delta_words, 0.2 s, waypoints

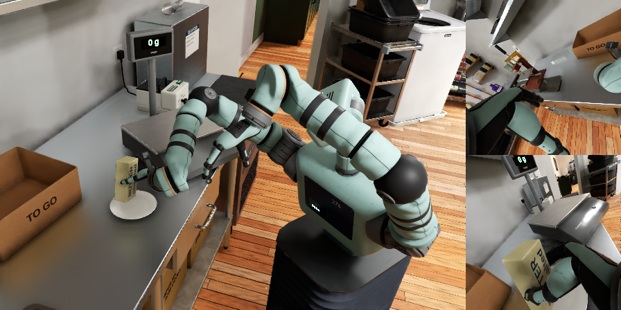R -243 675 924, -89 43 13, 27 26 93, 52, tips 12 8 105, 17 73 106, 3 73 105. L 23 460 681, 0 100 0, 82 0 57, 81, tips 13 10 103, 18 -89 104, 3 -90 105. Camera 1701, 4 53 85, 100 -8 0

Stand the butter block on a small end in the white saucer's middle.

R right 5 up 2 away 8 tipaway 6 ccw 6 tipright 3 close 15t501511499i501491500m500495499 L right 1 tipaway 0
